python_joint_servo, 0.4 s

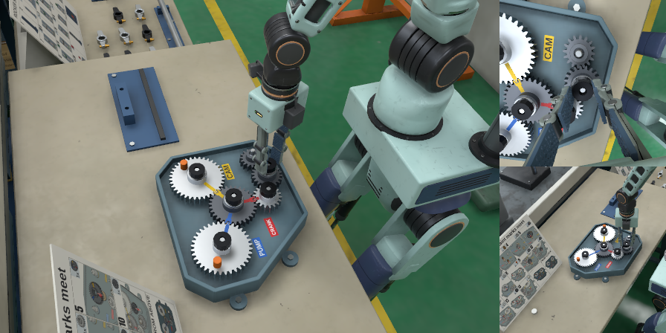R joints -12 9 -20 145 6 26 -127, 299 -32 101, 0 0 -100, -91 -41 1, 32. Torso joints 405. Base. Camera 605 551 828, -27 -60 -75, -94 34 7
arm.servo_j([-0.214, 0.158, -0.342, 2.538, 0.110, 0.462, -2.221])
arm.gripper.move(0.032)
torso.move(0.405)
base.move(0.000, 0.000, 0.000)

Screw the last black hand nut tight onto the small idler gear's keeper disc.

arm.gripper.move(0.018)
